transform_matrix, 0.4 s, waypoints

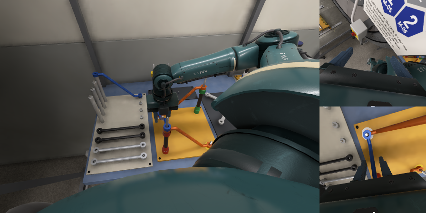R 358 -308 73, 0 0 -100, -57 -82 0, 36. L 107 322 525, 54 -2 -84, 9 -99 8, 110. Base. Head -42 48. Camera 88 -53 560, 50 -45 -74, -67 -74 0
right matrix: 0.822 -0.569 -0.001 0.358 -0.569 -0.822 0.003 -0.308 -0.003 -0.002 -1.000 0.073; gripper: 0.036
left matrix: 0.838 0.092 0.538 0.107 0.121 -0.992 -0.019 0.322 0.532 0.081 -0.843 0.525; gripper: 0.110
base: 0.000 0.000 0.000
head: -0.733 0.838

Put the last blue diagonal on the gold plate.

right matrix: 0.797 -0.604 -0.001 0.365 -0.604 -0.797 0.003 -0.307 -0.003 -0.002 -1.000 0.099
left matrix: 0.838 0.092 0.537 0.108 0.121 -0.992 -0.019 0.322 0.532 0.081 -0.843 0.525
head: -0.730 0.838
